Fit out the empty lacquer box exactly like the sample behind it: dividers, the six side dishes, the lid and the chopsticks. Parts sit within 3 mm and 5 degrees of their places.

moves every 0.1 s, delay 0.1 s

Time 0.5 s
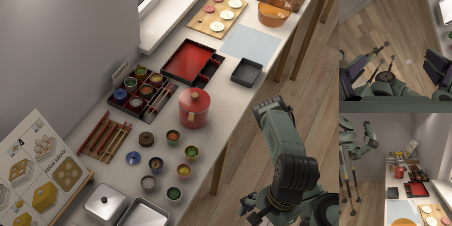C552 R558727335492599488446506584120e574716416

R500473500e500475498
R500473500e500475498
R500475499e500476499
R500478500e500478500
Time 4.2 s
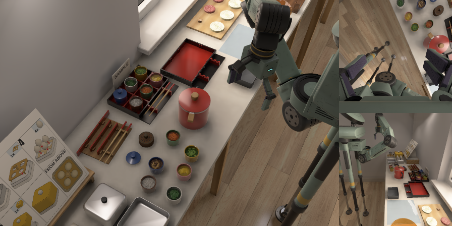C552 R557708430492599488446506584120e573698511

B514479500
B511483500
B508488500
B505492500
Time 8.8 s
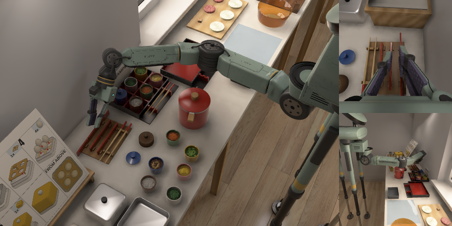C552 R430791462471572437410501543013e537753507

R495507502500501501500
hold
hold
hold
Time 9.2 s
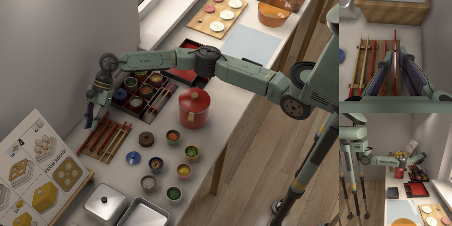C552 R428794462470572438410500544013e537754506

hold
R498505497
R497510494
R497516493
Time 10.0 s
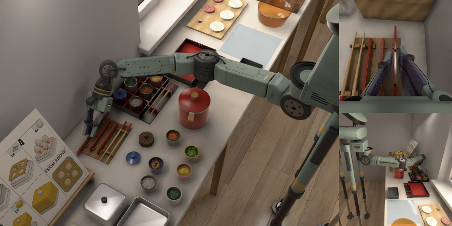C552 R427803460469572438410500544013e536758504

hold
hold
R500500500500500500487
hold
hold
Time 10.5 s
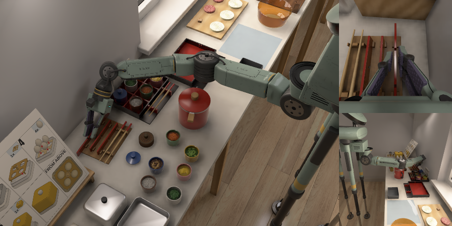C552 R427803460469572438410500544008e536759504

hold
hold
hold
hold
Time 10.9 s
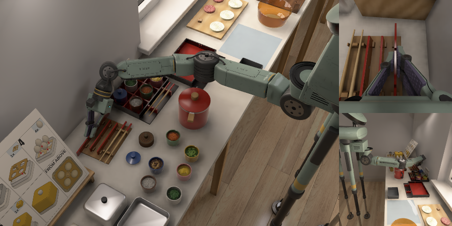C552 R427803460469572438410500544004e536759504

hold
R500492500
R500483500
R503472501
R508467503
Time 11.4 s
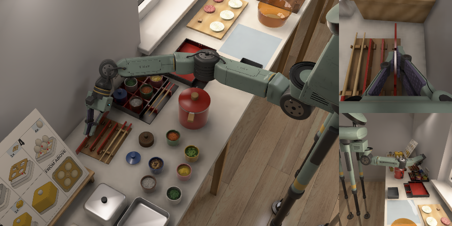C552 R427797460469572438410500544004e536756505

R522467507
R536474511
R547486516
R553494519499499499500
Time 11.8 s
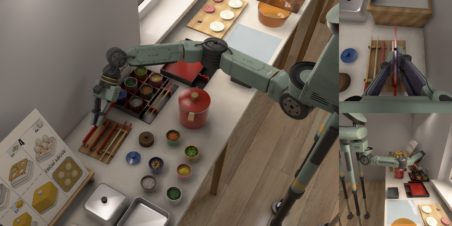C552 R440787464468572438410499545004e548752519

R554500523
R553501528
R549501534
R545501538499500499500
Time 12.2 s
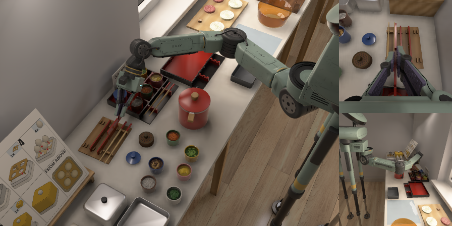C552 R461786475469572438410499544004e567755534

R541501543500501499500
R538500546
R536500549500501500500e541501514
R535501550
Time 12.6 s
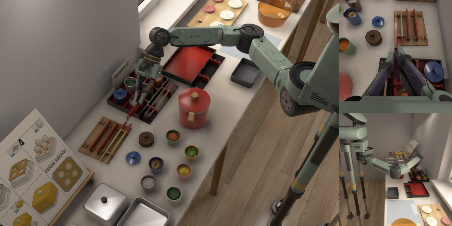C552 R476786493468572438411499546004e585757541

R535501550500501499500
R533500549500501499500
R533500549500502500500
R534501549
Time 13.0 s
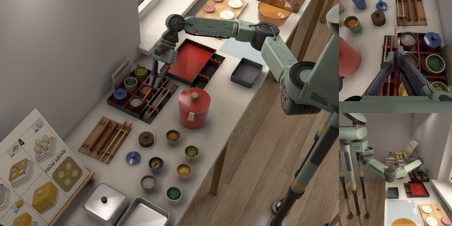C552 R490786513466572439412500548004e600758544

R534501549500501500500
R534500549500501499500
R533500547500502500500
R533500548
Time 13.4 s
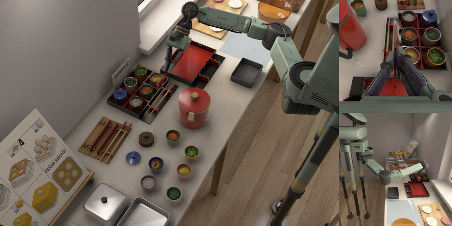C552 R504787533465572440413499550004e611759545

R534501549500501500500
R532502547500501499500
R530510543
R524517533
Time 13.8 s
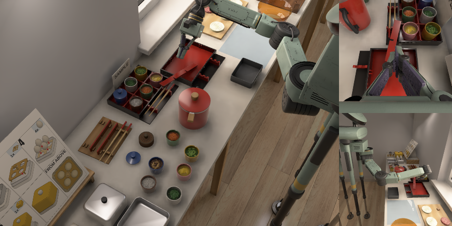C552 R518788553464572440414500551000e617759544

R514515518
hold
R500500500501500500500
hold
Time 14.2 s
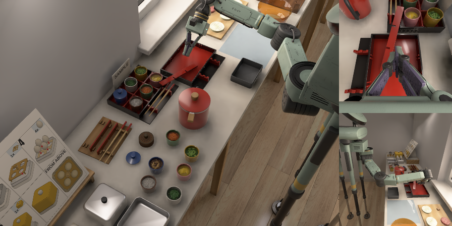C552 R521792557464572440414500551000e618760544

R500500500500500500540
R500500497501501501540
R501500493503502502540
R502500490506504503536
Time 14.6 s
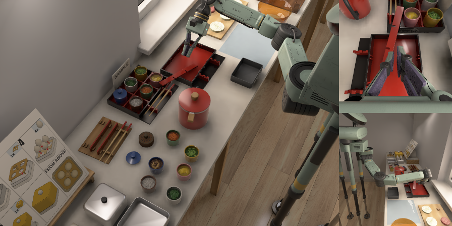C552 R521792556462572442415497552014e620761544

R502499489508506505500
R501500490511508507500
R501499490513509508500
R501499489513510509500
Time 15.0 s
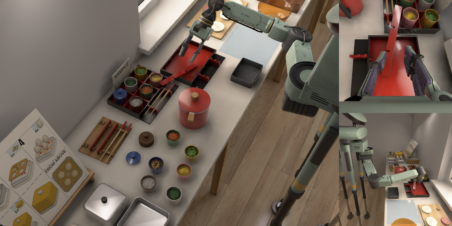C552 R522792552451576458421482559042e633763541

R502499489513510509500
R502499489513509509500
R502499490513509508500
R502499489513510509500
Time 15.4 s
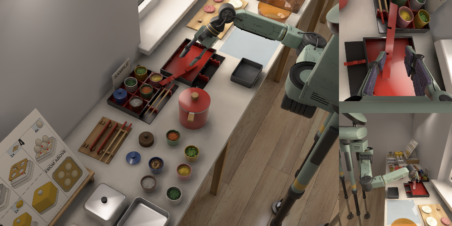C552 R523791547437575480434461564042e646766536

R502499490513510509500
R501499489513509508500
R501499489513509508500
R501499490514509508500
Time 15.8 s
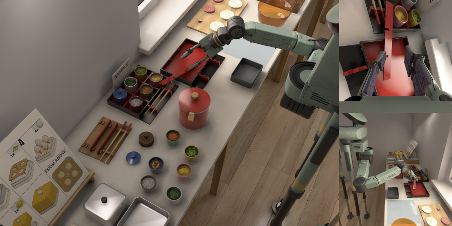C552 R523791543427568503448442563042e655769531

R502500491513509508500
R501501491512508508500
R500502491510507507500
R498507493507505504500
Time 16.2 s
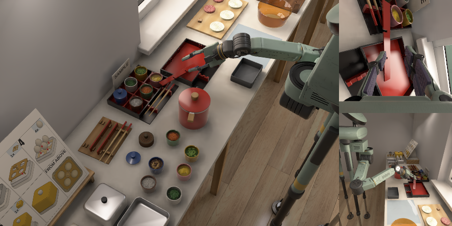C552 R524791539421558522463427557042e660777525

R496513494
R494516497
R494515500
R496510501
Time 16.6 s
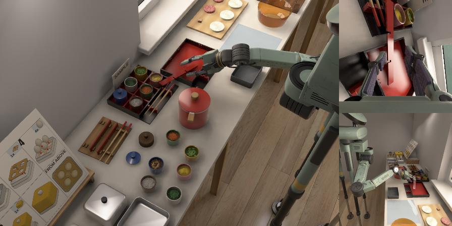C552 R522796538421556526465425556042e658783523

R498505500
hold
hold
R496503502
R492506504
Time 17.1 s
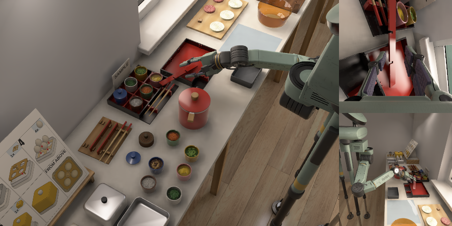C552 R521798538421556526465425556042e657784524

R490507504
R491506504
R492505503
R493504503
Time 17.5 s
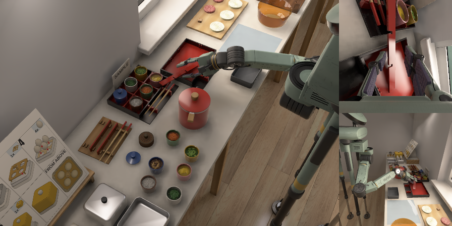C552 R517800539421556526465425556042e653785525

hold
hold
hold
R500500500500500500460
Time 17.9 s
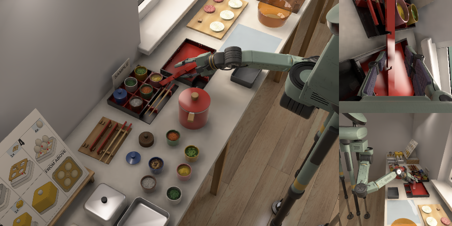C552 R516801540421556526465425556042e653785525

R500500500500500500460
R500500500500500500460
R500500500500500500463
hold
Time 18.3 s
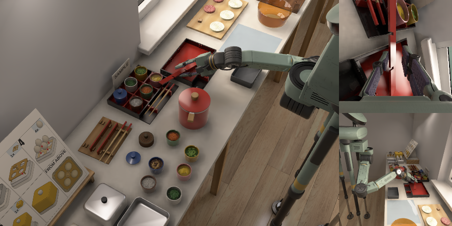C552 R516801540421556526465425556021e653785525

hold
hold
hold
hold
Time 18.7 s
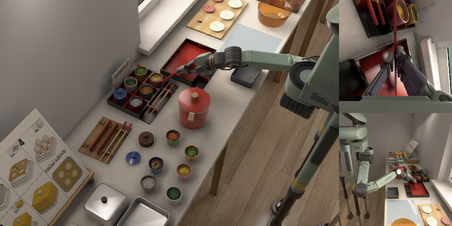C552 R516801540421556526464425555004e653785525

hold
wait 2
R500493500
R500486502
R502481508499500499500
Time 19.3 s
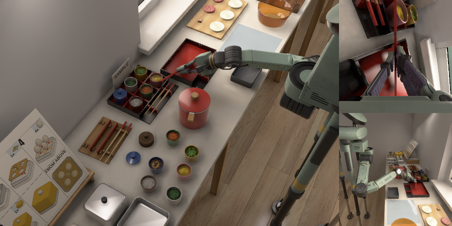C552 R516798540421556526464425556004e652784526

R505481514498499497500
R506487516496497492500
R505494514494495487500
R505499513493494484500
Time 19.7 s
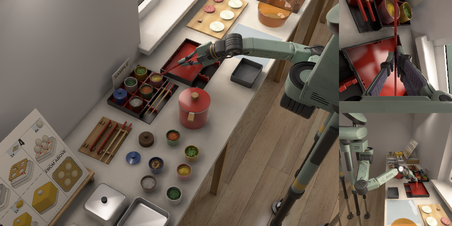C552 R518793546427566519454432558004e651771532

R505500513493494484500
R506501513493494484500
R506501513493494483500
R506501513493494483500
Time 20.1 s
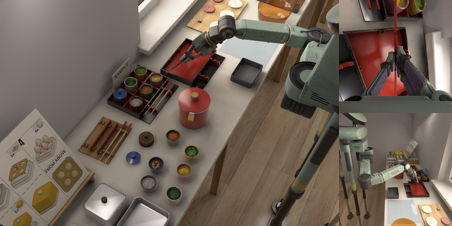C552 R520793551443582506436451559004e644757539

R505500513492495483500
R505500512492495483500
R505500512493494483500
R506501513493494483500
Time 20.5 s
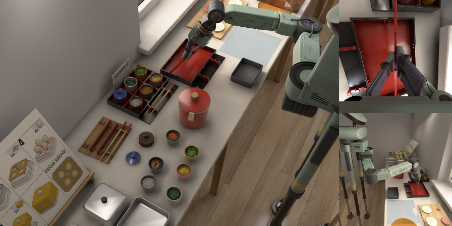C552 R522793556464593493422474557004e632748543

R506501513493494483500
R506500513494495485500
R505500512495496488500
R504503510497498492500
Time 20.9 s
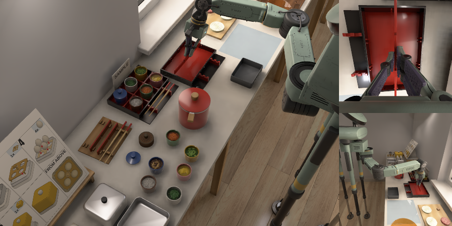C552 R525793561485597482415497552004e619743545

R502506507
hold
hold
R500500501
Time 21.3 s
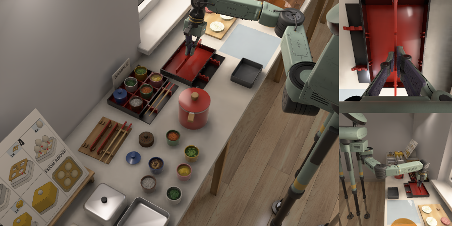C552 R525795563488598481415500552004e617743545

hold
hold
R500502499500499500500
R500503499
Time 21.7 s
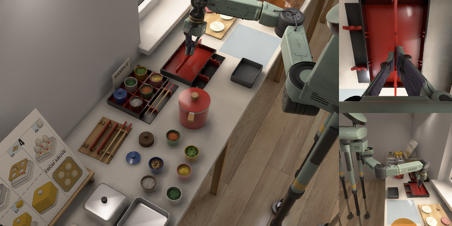C552 R525795563488598481414500552004e617743545

hold
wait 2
R501501500499500500500
R501503500
R500505500
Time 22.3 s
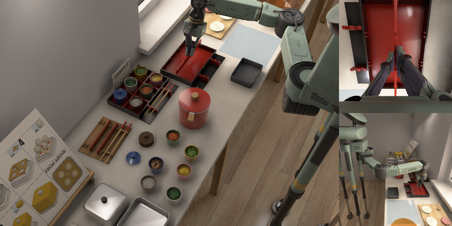C552 R525796563488597481414500551004e617743545

R500506500
R500506500
R500506500
R500506500
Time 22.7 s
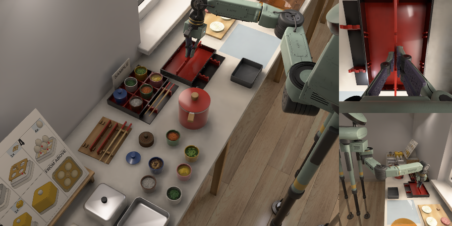C552 R525798563488597480414500551004e617745545

R500506500
R500506500
R500506500
R500506500
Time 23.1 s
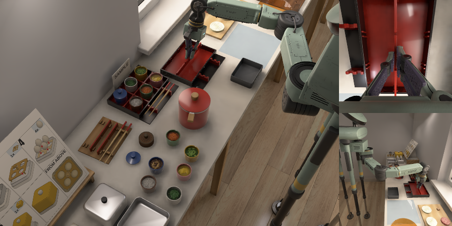C552 R525801563489597480414500551004e617746545

R500506500
R500505500
R500503500
hold
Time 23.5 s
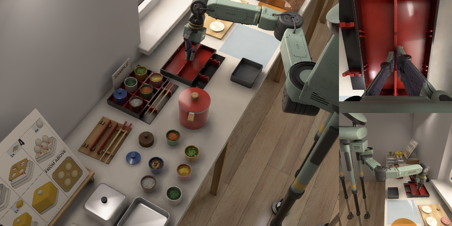C552 R525803563488597480414500551004e618747545

hold
R500500500500500500510
R500500500500500500507
hold
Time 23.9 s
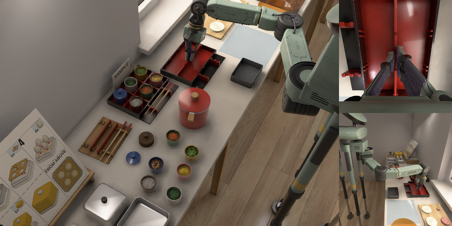C552 R525803563488597480414500551009e618747545

hold
R500498500
R500491500
R500483499
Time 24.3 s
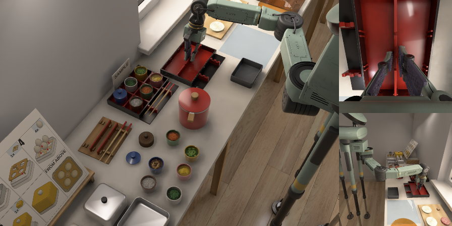C552 R525802563488597480414500551013e618746545

R498477497
R493474493
R484473483
R475476473499500500500
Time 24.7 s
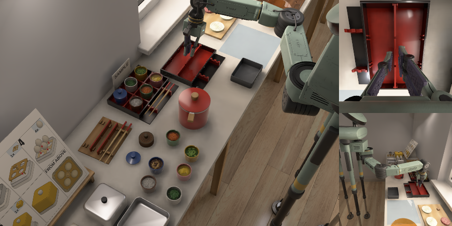C552 R524793561488597480414500551013e617743545

R467485464497500501500
R463494460495499503500
R460499457493498504500
R461500457493499504500
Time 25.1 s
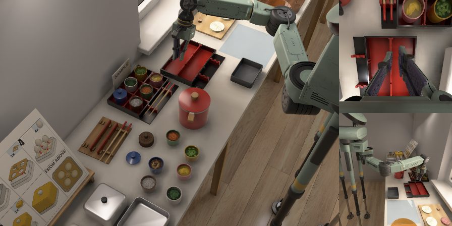C552 R508788544486596474414500550013e605741545

R462500458492499504500
R461500457492499505500
R461500457492499505500
R460500456492498505500
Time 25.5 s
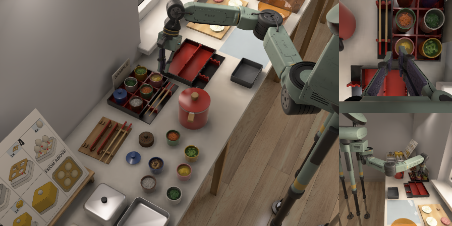C552 R492788526481591464413501549013e593745544

R462499458493498504500
R462500458492499504500
R461499457492499505500
R461500459492499505500
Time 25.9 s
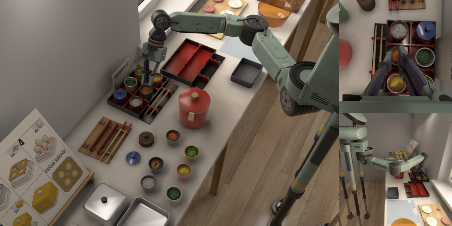C552 R476788509477586454412501547013e580749540

R461500458493499505500
R461500457493499505500
R461499456492499505500
R461499458492499505500
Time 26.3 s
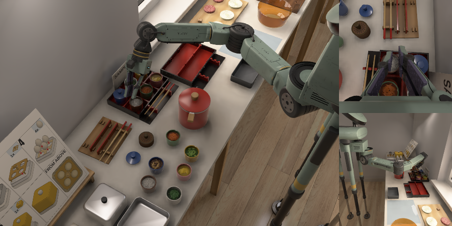C552 R460787491473579444411501545013e566753533

R462499459493499504500
R462501458494499504500
R465508462
R471515469498500502500
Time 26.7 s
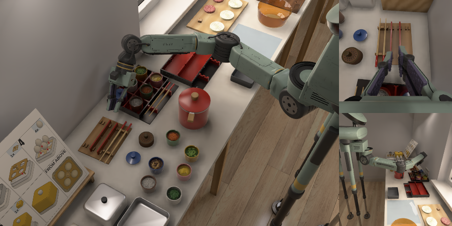C552 R445788475471572438410501543013e552756523

R481517481
R490516490
R497508497
R500503499
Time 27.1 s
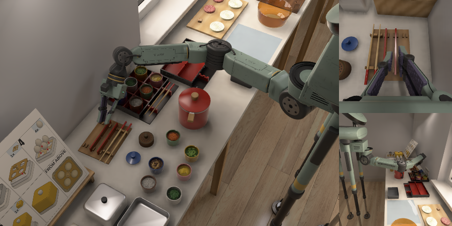C552 R440794469470572437410500543013e548758518

hold
hold
R499505497
R497511495501501500500
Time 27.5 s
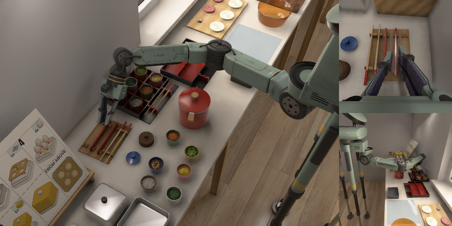C552 R440794469470572437410500543013e548758519

R497516495
R499517497
R500516499
R500513500
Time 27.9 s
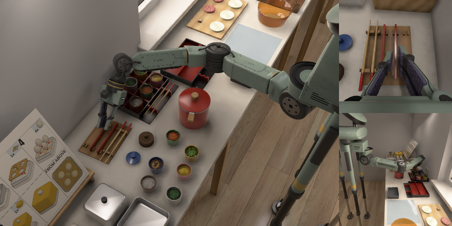C552 R439801467469572438410500544013e548762518

hold
R500503500
hold
R500500500500500500487
hold
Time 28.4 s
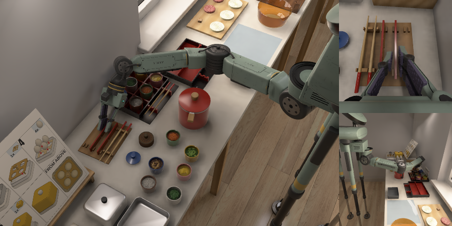C552 R439804467469572438410500544013e548763517

hold
hold
hold
hold
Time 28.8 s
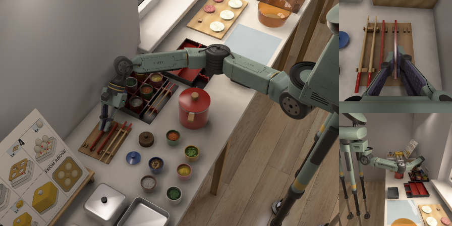C552 R439803467469572438410500544004e548763517

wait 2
R500492500
R500485501
R503478503
R506474506
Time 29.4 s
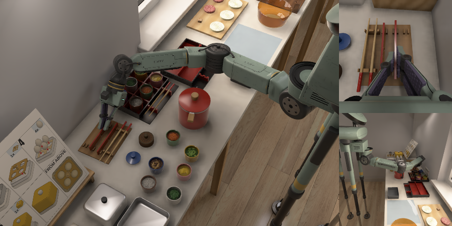C552 R439800467469572438410500544004e548760518

R513467513
R521464520
R529468529499504500500
R534477533499508499500
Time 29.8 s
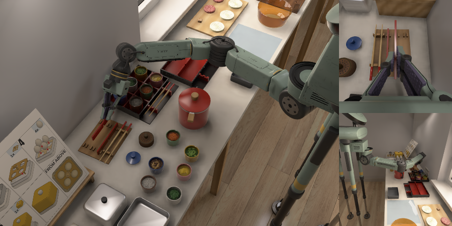C552 R446786474469572438411499545004e556755526

R534488535499513499500
R534495534500516500500
R532500533500518500500
R531500531500519499500
